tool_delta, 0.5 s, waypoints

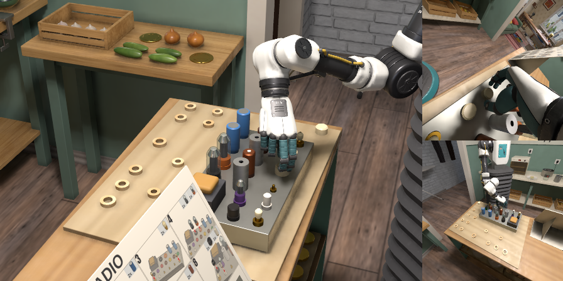R 156 782 1160, 0 100 -1, 8 -1 -100, 38, tips 15 20 124, 23 74 125, 6 74 125, -10 41 65, -22 40 58. Base. Camera 882, 0 53 85, 100 0 0

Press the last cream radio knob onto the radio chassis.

R542431462500500550502t500499500i501501500m500501500r500500501l500500502 B500500500
